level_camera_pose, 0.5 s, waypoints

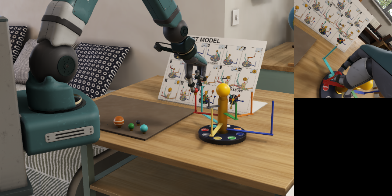R 153 390 1418, 0 100 1, 73 -1 69, 2, tips 17 34 124, 16 58 125, 7 45 63. Base. Camera 1372, -1 29 96, 100 3 0
R538598604500600501573499569002t500500500i500500500m500500500 B500500500

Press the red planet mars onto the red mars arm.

R538596604500600500573500569000t503529487i505472486
